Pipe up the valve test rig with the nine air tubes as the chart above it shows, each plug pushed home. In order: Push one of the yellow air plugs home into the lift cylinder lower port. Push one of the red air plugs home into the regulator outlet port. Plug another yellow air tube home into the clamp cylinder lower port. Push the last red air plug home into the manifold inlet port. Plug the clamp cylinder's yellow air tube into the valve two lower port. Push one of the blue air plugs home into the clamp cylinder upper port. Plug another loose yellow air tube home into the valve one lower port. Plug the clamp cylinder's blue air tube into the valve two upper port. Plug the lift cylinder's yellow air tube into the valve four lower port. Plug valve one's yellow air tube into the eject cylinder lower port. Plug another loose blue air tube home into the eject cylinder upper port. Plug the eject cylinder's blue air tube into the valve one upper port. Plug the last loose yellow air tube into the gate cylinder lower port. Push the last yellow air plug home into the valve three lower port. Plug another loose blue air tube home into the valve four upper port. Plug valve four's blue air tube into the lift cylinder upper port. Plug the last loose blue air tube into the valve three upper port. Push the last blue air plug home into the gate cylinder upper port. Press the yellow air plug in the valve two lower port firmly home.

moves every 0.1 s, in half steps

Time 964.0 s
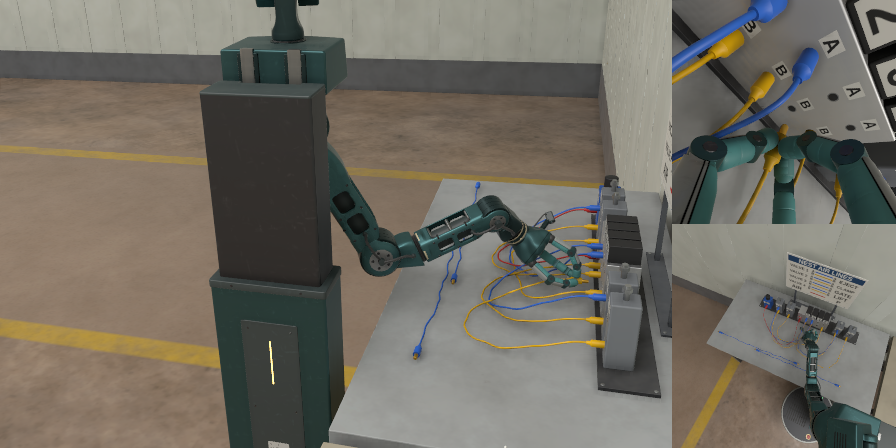C524 R628705623577551461484457411006t500485652i503502646m487508651e518686624

R510506499t500512494i497498498m515491491
R502502500500500500500t500510495i499500500m512493493
Rt500510496
hold
R502500500
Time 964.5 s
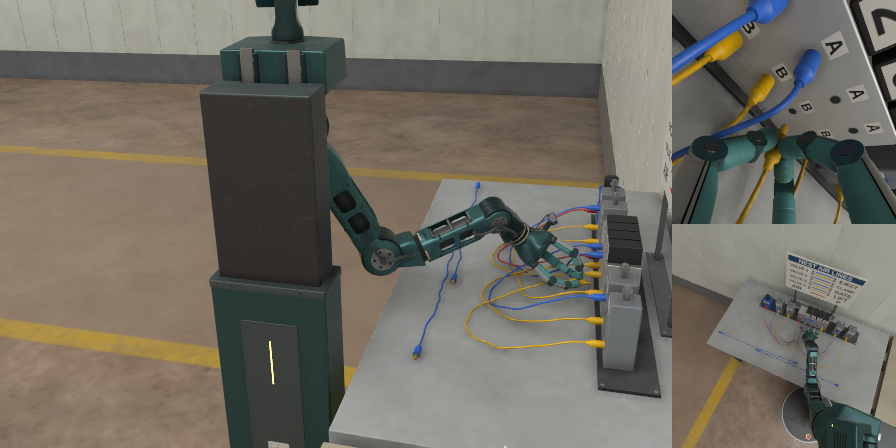C524 R629705623577551461483457411006t500485652i503502646m487508651e518685624

R513500496500502500500
R525500493500504498500
R525500493t500511495m513492494
R517500494500502500500
R511498495
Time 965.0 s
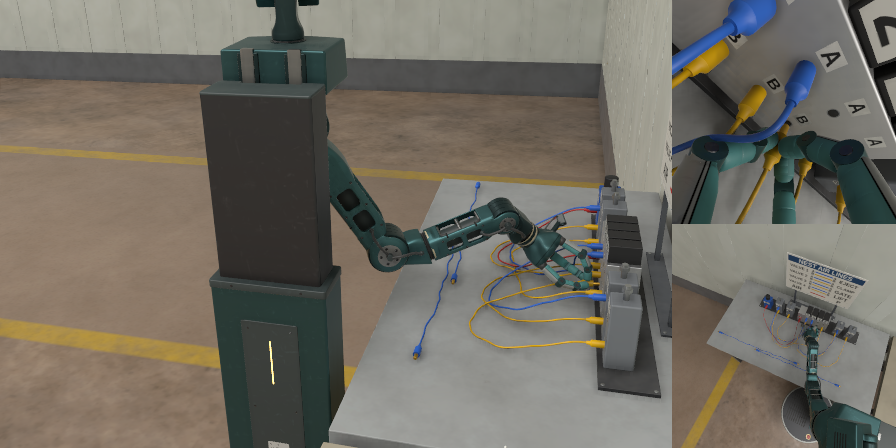C524 R634706622576550459481457412006t500485652i503502646m487508652e522683624

R510498497
R510498497
R508500497
R508500497t500512494i497498499m515491492
R510500497t500514493i495497497m517490490
